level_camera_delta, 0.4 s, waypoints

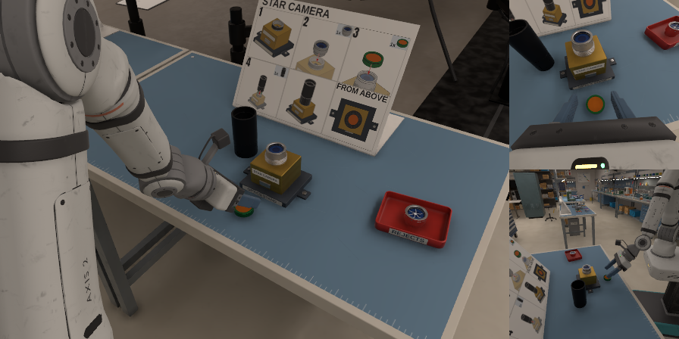R -47 586 624, 52 70 49, 69 1 -73, 62. Camera 1499, -2 64 76, 100 4 0

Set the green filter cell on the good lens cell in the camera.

R502529500500500500500
